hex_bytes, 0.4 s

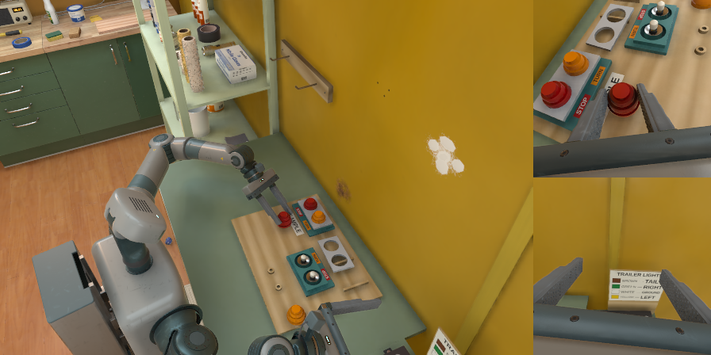R 203 834 426, 91 29 29, 29 5 -96, 128. L -1 1153 1040, 54 68 -50, -69 0 -73, 49. Base. Camera 2064, -4 68 73, 100 5 0

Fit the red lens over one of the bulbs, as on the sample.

7FE806804800800800000BA49F19E37977FD855ADC800800800
